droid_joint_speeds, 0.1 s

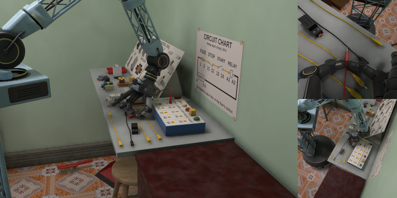R joints 10 50 -2 105 -6 56 -106, 541 -137 11, -53 -1 -85, -13 99 7, 3, tips 0 -16 159, 30 117 163, 0 10 161, -30 120 162. Torso joints 567. Camera -226 -1225 565, 58 74 -34, 79 -62 0

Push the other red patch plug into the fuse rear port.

[0.00, -0.06, 0.00, 0.02, 0.00, 0.04, 0.00, 1.00, 0.000, 0.000, 0.000, 0.000, -0.018, 0.015, 0.000, 0.000, 0.000, 0.000, 0.000, 0.000, 0.000]
